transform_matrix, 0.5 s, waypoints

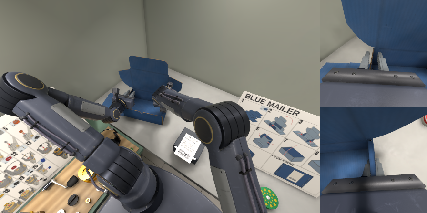R 461 276 31, 40 12 -91, 29 -96 0, 9. L 415 491 76, 91 28 -29, 29 -96 -1, 22. Base. Head 33 52. Camera 34 43 666, 52 33 -79, 54 -84 0
right matrix: 0.868 0.288 0.404 0.461 0.261 -0.958 0.123 0.276 0.422 -0.001 -0.907 0.031; gripper: 0.009
left matrix: 0.283 0.292 0.913 0.415 0.081 -0.956 0.281 0.491 0.956 -0.005 -0.294 0.076; gripper: 0.022
base: 0.000 0.000 0.000
head: 0.574 0.907

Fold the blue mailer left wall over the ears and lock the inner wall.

right matrix: 0.869 0.286 0.403 0.461 0.258 -0.958 0.122 0.276 0.421 -0.002 -0.907 0.030; gripper: 0.000
left matrix: 0.268 0.287 0.920 0.407 0.087 -0.958 0.273 0.491 0.960 0.007 -0.282 0.118; gripper: 0.000
